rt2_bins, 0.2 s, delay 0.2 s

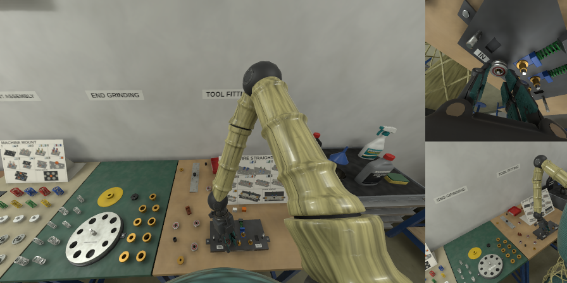R 361 -175 938, -42 -12 -90, 26 -96 1, 33. Base. Head -17 36. Camera 134 -26 1699, 78 -24 -58, -29 -96 0

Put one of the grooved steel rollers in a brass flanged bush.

0 128 128 127 128 128 128 202 128 128 128 128 128
